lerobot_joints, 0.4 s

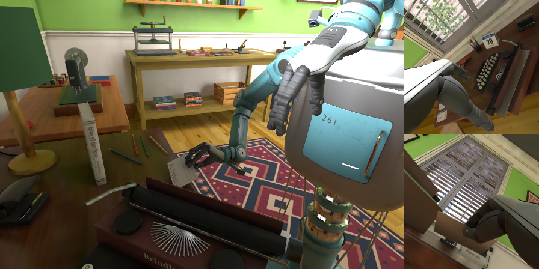R joints -7 50 -39 106 -101 -65 138, 439 -313 889, 95 -4 -31, 31 -10 95, 0, tips 15 39 124, 20 50 125, 5 51 125. L joints 120 21 -80 105 79 -97 82, 471 39 1197, 0 0 -100, -100 0 0, 96, tips 15 12 123, 21 -106 124, 4 -106 125. Torso joints 308. Camera 812 222 1336, -55 -70 -45, -80 60 3
{"right_j1.pos": -6.9, "right_j2.pos": 49.5, "right_j3.pos": -38.5, "right_j4.pos": 106.0, "right_j5.pos": -100.8, "right_j6.pos": -64.8, "right_j7.pos": 137.9, "right_grip.pos": 0, "right_thumb_x.pos": 15.1, "right_thumb_y.pos": 39.4, "right_thumb_z.pos": 123.7, "right_index_x.pos": 20.0, "right_index_y.pos": 49.7, "right_index_z.pos": 125.1, "right_middle_x.pos": 4.7, "right_middle_y.pos": 50.9, "right_middle_z.pos": 124.9, "left_j1.pos": 120.3, "left_j2.pos": 21.3, "left_j3.pos": -80.5, "left_j4.pos": 104.8, "left_j5.pos": 78.7, "left_j6.pos": -97.4, "left_j7.pos": 81.7, "left_grip.pos": 100, "left_thumb_x.pos": 15.2, "left_thumb_y.pos": 12.0, "left_thumb_z.pos": 123.1, "left_index_x.pos": 21.2, "left_index_y.pos": -105.7, "left_index_z.pos": 124.2, "left_middle_x.pos": 4.1, "left_middle_y.pos": -106.2, "left_middle_z.pos": 125.3, "t1.pos": 308.5}

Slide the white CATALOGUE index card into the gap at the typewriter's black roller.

{"right_j1.pos": -4.5, "right_j2.pos": 63.5, "right_j3.pos": -32.4, "right_j4.pos": 130.1, "right_j5.pos": -65.0, "right_j6.pos": -50.2, "right_j7.pos": 112.8, "right_grip.pos": 0, "right_thumb_x.pos": 17.1, "right_thumb_y.pos": 52.4, "right_thumb_z.pos": 118.3, "right_index_x.pos": 19.6, "right_index_y.pos": 39.9, "right_index_z.pos": 121.1, "right_middle_x.pos": 4.8, "right_middle_y.pos": 46.0, "right_middle_z.pos": 122.4, "left_j1.pos": 120.4, "left_j2.pos": 21.3, "left_j3.pos": -80.5, "left_j4.pos": 104.8, "left_j5.pos": 78.7, "left_j6.pos": -97.5, "left_j7.pos": 81.7, "left_grip.pos": 100, "left_thumb_x.pos": 15.2, "left_thumb_y.pos": 12.0, "left_thumb_z.pos": 123.1, "left_index_x.pos": 21.2, "left_index_y.pos": -105.7, "left_index_z.pos": 124.2, "left_middle_x.pos": 4.1, "left_middle_y.pos": -106.2, "left_middle_z.pos": 125.3, "t1.pos": 308.4}
